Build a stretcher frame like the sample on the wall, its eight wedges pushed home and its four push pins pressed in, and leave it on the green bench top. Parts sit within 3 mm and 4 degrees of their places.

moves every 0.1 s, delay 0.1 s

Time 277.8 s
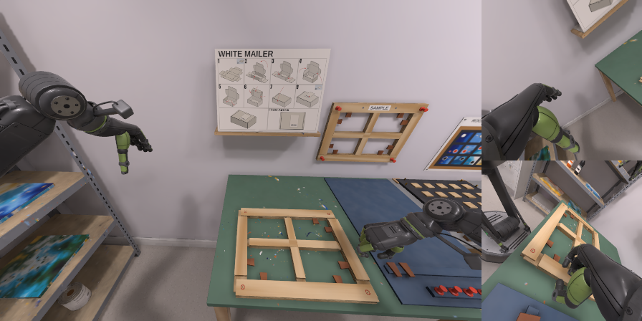C533 R605634313499600501400499508014t517526606i518568608m506543574r490540566l479539559e631565243 L422567350500600500495500400096t515512623i521394624m504394625r487393622l472396602e377556275

R551502499
R547505499500498499500
R538509499
R523514499
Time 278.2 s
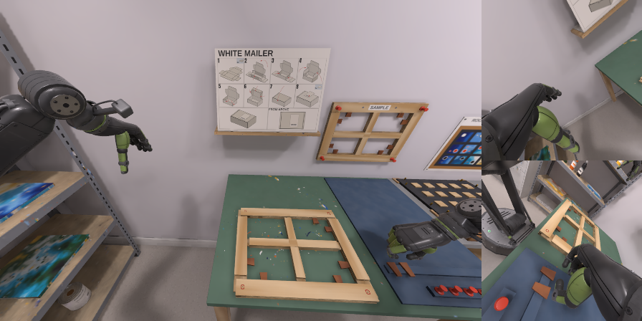C533 R627635312499600502400499505014t517526606i518568608m506543574r490540566l479539559e630567247 L422567350500600500495500400096t515512623i521394624m504394625r487393622l472396602e377556275

R508517499
R500511499
hold
hold
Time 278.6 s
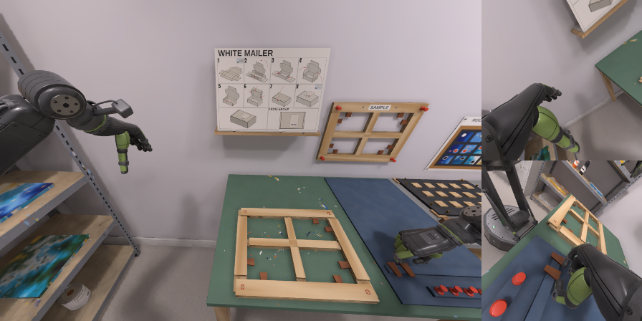C533 R633641312499600501400499505014t517526606i518568608m506543574r490540566l479539559e629569251 L422567350500600500495500400096t515512623i521394624m504394625r487393622l472396602e377556275

hold
hold
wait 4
R498499500
hold
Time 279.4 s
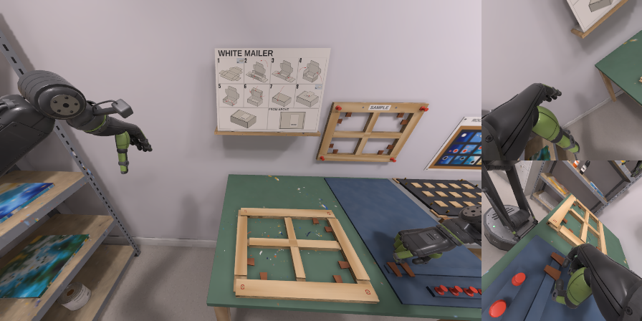C533 R633641312500600501400500505014t517526606i518568608m506543574r490540566l479539559e629569251 L422567350500600500495500400096t515512623i521394624m504394625r487393622l472396602e377556275

hold
hold
R500501498500500502500
R501504497500500504500
R501506497500500504500
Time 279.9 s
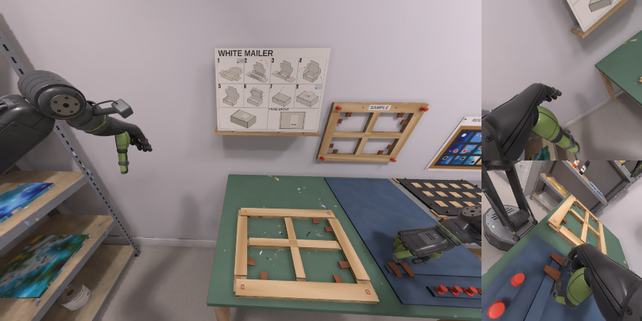C533 R633642312499600501400498505014t517526606i518568608m506543574r490540566l479539559e629570251 L422567350500600500495500400096t515512623i521394624m504394625r487393622l472396602e377556275

R500507498500501504500
R500506498
R499504498
R499502499
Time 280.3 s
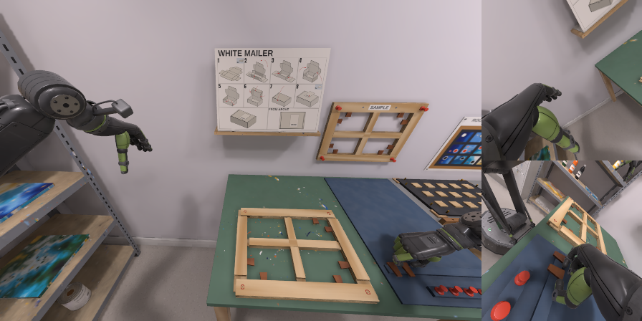C533 R633645311493600501400493506014t517526606i518568608m506543574r490540566l479539559e627572253 L422567350500600500495500400096t515512623i521394624m504394625r487393622l472396602e377556275

hold
hold
hold
Rt500505500i500495500
hold
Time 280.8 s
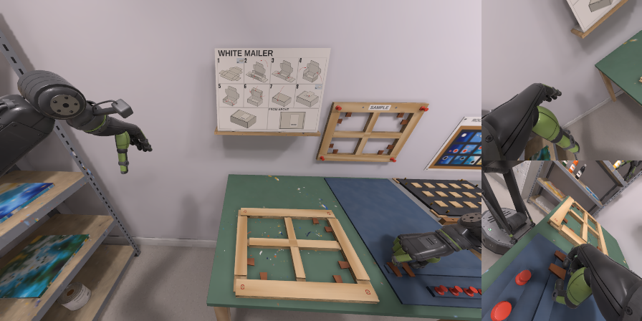C533 R633646311493600501400493506014t517526606i518568608m506543574r490540566l479539559e627573254 L422567350500600500495500400096t515512623i521394624m504394625r487393622l472396602e377556275

Ri500495500
Ri500495500
Rt500498499i500498499
Rt500502498i501496498m500500498r500500498l500500499
Rt500506497i501494496m500500497r500500497l500500497
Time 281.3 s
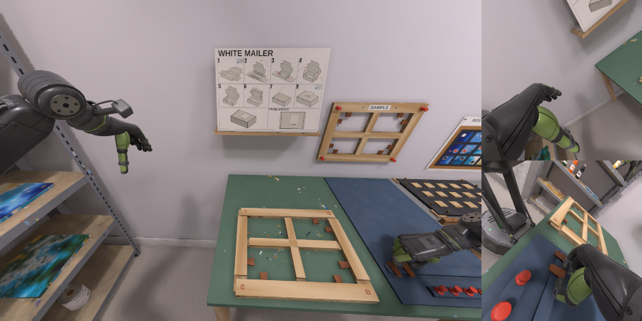C533 R633646311493600501400493506009t517529607i518563608m506543574r490540566l479539559e627573254 L422567350500600500495500400096t515512623i521394624m504394625r487393622l472396602e377556275

Rt501507497m500500497
Rt501508497i501492497m500500497r500500497
Rm500500497r500500497l501501498
Rm500500497l501501498
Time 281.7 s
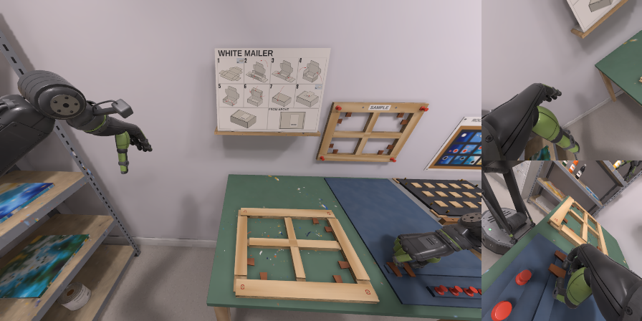C533 R633646311493600501400493506008t518530606i518563608m506543571r490540563l479539556e627573254 L422567350500600500495500400096t515512623i521394624m504394625r487393622l472396602e377556275

Rm500500497r500500497l501501498
Rm500500497l500500498
Rm500500497r500501497l500500498
hold
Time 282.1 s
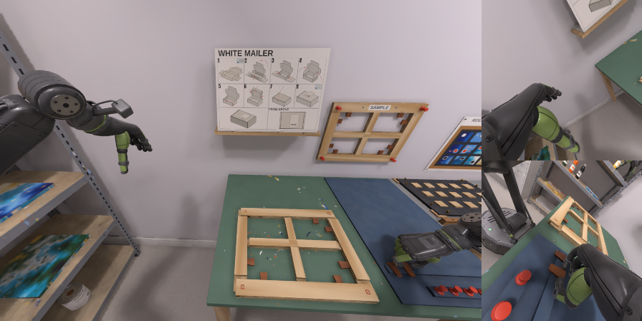C533 R633646311493600501400493506008t518530607i518563608m507544567r491540559l479540554e627573254 L422567350500600500495500400096t515512623i521394624m504394625r487393622l472396602e377556275

R499493499m500500497l500501498
R499484499
R496476501500503500500m500501498r499501499
R489474503500508500500
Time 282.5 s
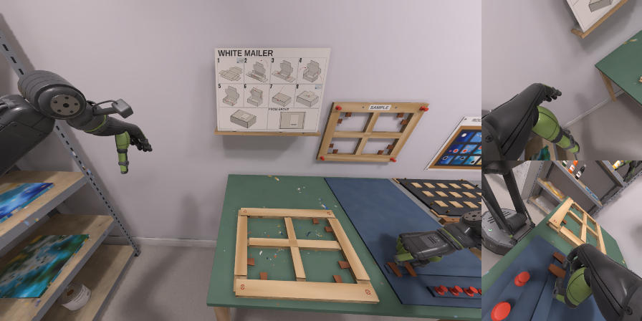C533 R633643311493600501400493506008t518530607i518563608m507544564r491541557l479541552e628571252 L422567350500600500495500400096t515512623i521394624m504394625r487393622l472396602e377556275

R480478506500515500500
R471488508500523500500m500501500r500502499
R466495510500526500500
R466498510499526499500
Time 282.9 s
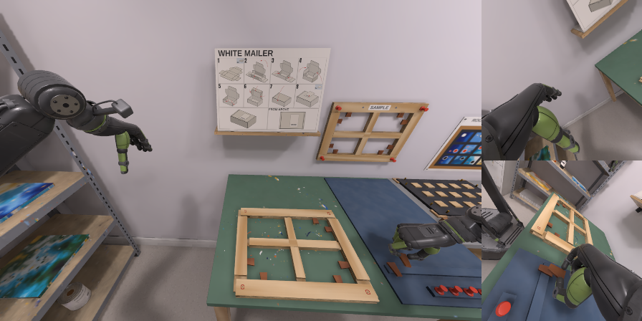C533 R625635314494600502404493527009t518530607i518563608m506545563r490542556l479541551e631567243 L422567350500600500495500400096t515512623i521394624m504394625r487393622l472396602e377556275

R468499510499525500500
R472500508500523500500
R475500507500520500500
R477499506500518500500
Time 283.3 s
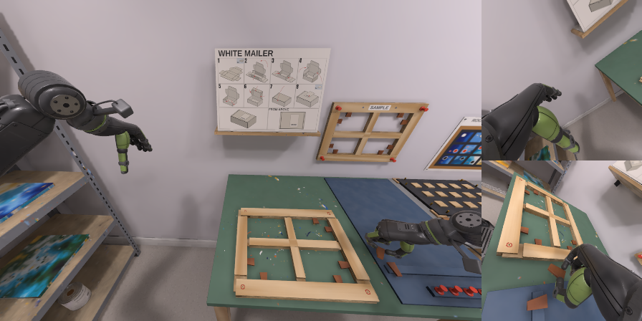C533 R612635319495600503420494560009t518530607i518563608m506545563r490543556l479541551e632565235 L422567350500600500495500400096t515512623i521394624m504394625r487393622l472396602e377556275

R480498506500516500500
R482498505500514500500
R484499504500513500500
R486499503500511500500
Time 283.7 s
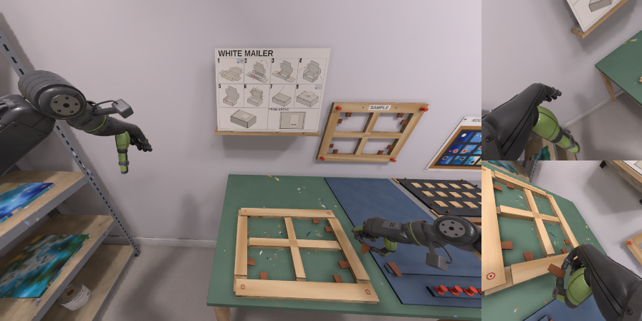C533 R603635322496600504437495578009t518530607i518563608m506545563r490543556l479541551e633564233 L422567350500600500495500400096t515512623i521394624m504394625r487393622l472396602e377556275

R488499503500510500500
R489499503500509500500
R488499503500509500500
R488499503500509500500
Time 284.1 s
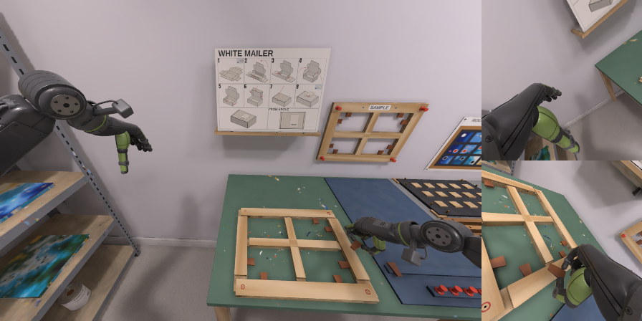C533 R597635324497600505450494586009t518530607i518563608m506545563r490543556l479541551e633564233 L422567350500600500495500400096t515512623i521394624m504394625r487393622l472396602e377556275

R488499503500510500500
R488499503500510500500e500499507
R488499503500510500500e499499509
R487498504500510500500e499500509
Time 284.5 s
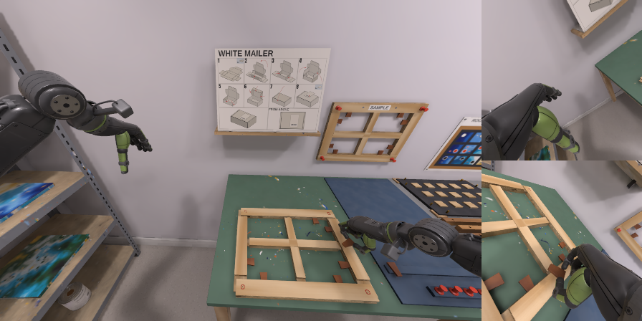C533 R592635325498600505463495593009t518530607i518563608m506545563r490543556l479541551e632565236 L422567350500600500495500400096t515512623i521394624m504394625r487393622l472396602e377556275

R488499503500510500500
R488499503500510500500
R486499504500511500500
R484499505500513500500
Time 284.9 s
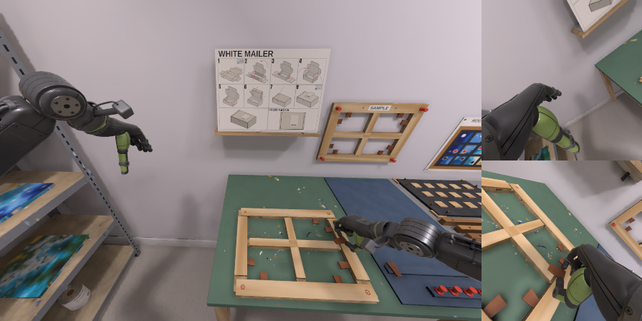C533 R587635327498600505477495597009t518530607i518563608m506545563r490543556l479541551e632565239 L422567350500600500495500400096t515512623i521394624m504394625r487393622l472396602e377556275

R482499505500514500500
R480499506500516500500
R477499507500518500500
R474499508500521500500e487508537
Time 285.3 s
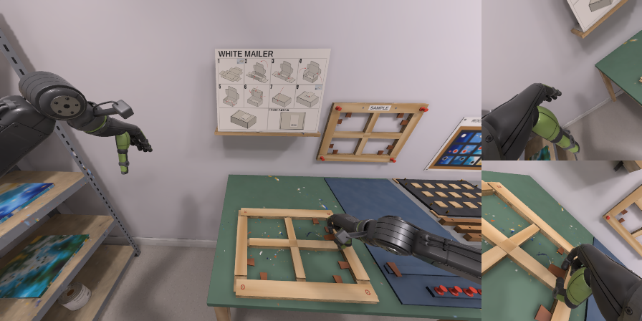C533 R579635330499600505497495600009t518530607i518563608m506545563r490543556l479541551e630568248 L422567350500600500495500400096t515512623i521394624m504394625r487393622l472396602e377556275

R471499509500524501500
R468498511500526500500
R465499511499528500500
R463499511500530500500
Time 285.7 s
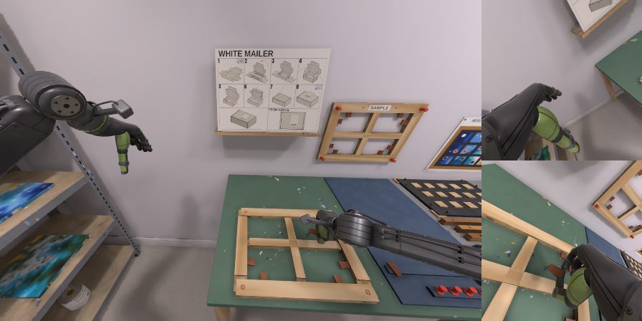C533 R567635335500600505531495595009t518530607i518563608m506545563r490543556l479541551e622573266 L422567350500600500495500400096t515512623i521394624m504394625r487393622l472396602e377556275

R463499511500531500500
R462499512500531500500e445514547
R461499513499532500500e441510542
R460499513500532500500e437502538
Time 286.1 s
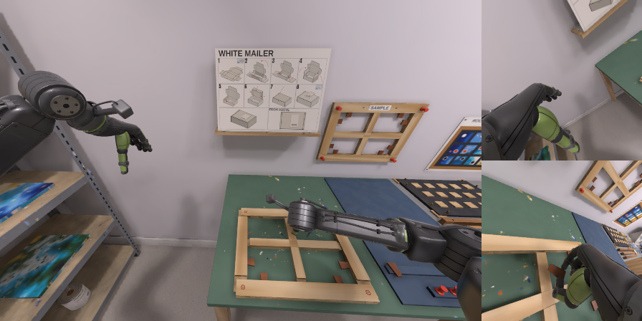C533 R551635340501600505570496571009t518530607i518563608m506545563r490543556l479541551e602580287 L422567350500600500495500400096t515512623i521394624m504394625r487393622l472396602e377556275

R460500512500532500500e436491533
R461499512500531500500e436485527
R463499512500530500500e436486520
R466501511500528500500e438488513
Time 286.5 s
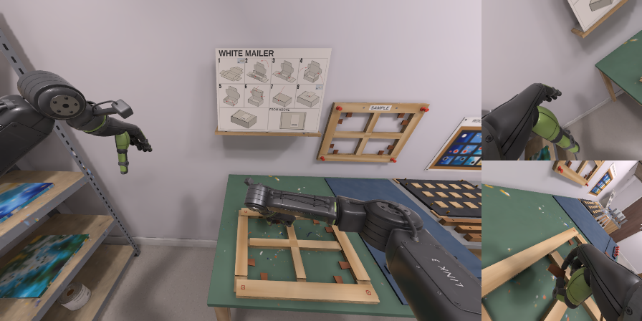C533 R534635346503600503595496531009t518530607i518563608m506545563r490543556l479541551e575578302 L422567349500600500495500400096t515512623i521394624m504394625r487393622l472396602e377556274

R473506508501523500500e450496505
R484513504501514501500e468505500
R494518501500506501500
R500518500
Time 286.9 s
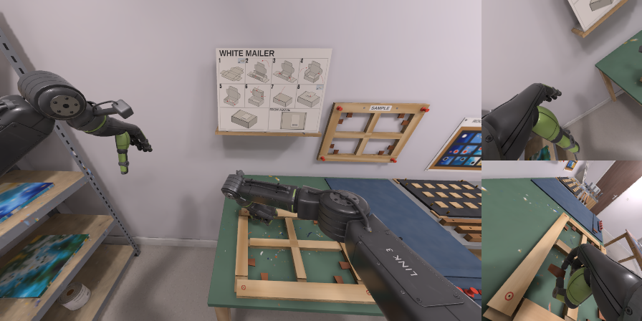C533 R522638350504600503600497497009t518530607i518563608m506545563r490543556l479541551e554576305 L423567349500600500495500400096t515512623i521394624m504394625r487393622l472396602e378556274

R501513500
R501505499
R501500499
hold
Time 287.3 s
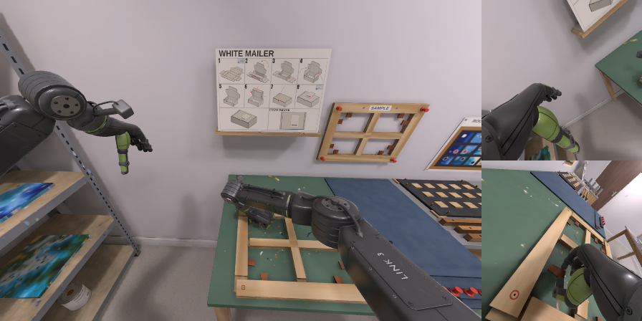C533 R521644350503600502600497496009t518530607i518563608m506545563r490543556l479541551e552579304 L423567349500600500495500400096t515512623i521394624m504394625r487393622l472396602e377556274

hold
hold
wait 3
Rt499508496
R502499499
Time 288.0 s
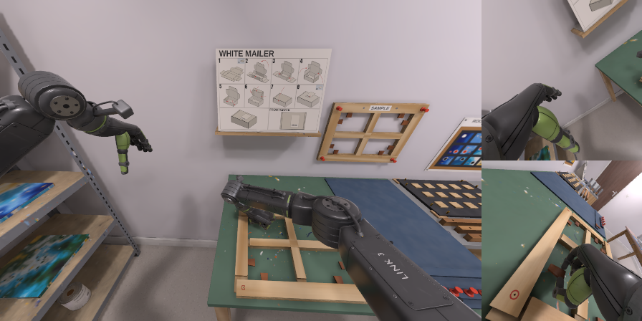C533 R521644350503600503600497496009t518530607i518563608m506545563r490543556l479541551e552579304 L423567349500600500495500400096t515512623i521394624m504394625r487393622l472396602e378556274

hold
R502499498
Ri502491495
hold
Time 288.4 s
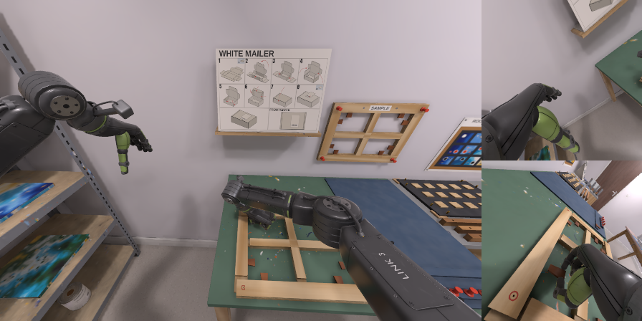C533 R522644350503600503600497496009t517530607i518563608m506545563r490543556l479541551e552579304 L423567349500600500495500400096t515512623i521394624m504394625r487393622l472396602e378556274

hold
R500500499501500499500
R500502500
R501503500501501498500
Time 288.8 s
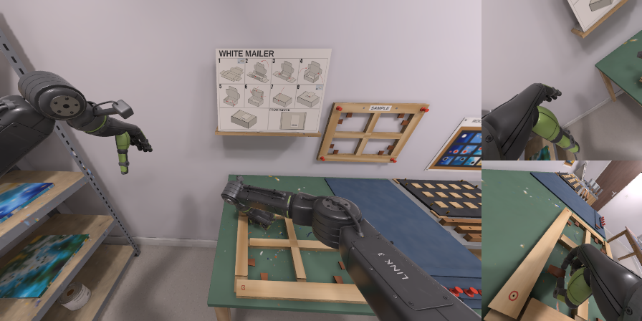C533 R522644350504600503600496496009t517530607i518563608m506545563r490543556l479541551e552580304 L423567349500600500495500400096t515512623i521394624m504394625r487393622l472396602e378556274

R501502499502501498500
R501502499
R501503499501500499500
R501504501501500498500
